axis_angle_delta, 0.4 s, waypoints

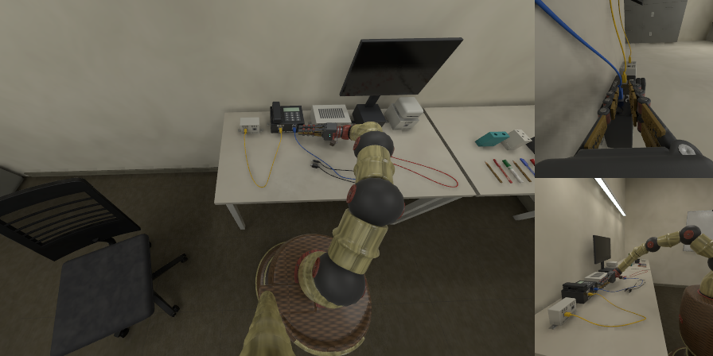R 750 -28 56, 21 97 -15, 0 15 99, 21. Base. Camera 46 186 806, 48 -1 -88, -3 -100 0

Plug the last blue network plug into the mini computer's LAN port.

position: -3.8 -5.0 4.1; rotation: -0.85 -0.05 0.52 21.6; gripper: 4.4
base: 0.0 0.0 0.0
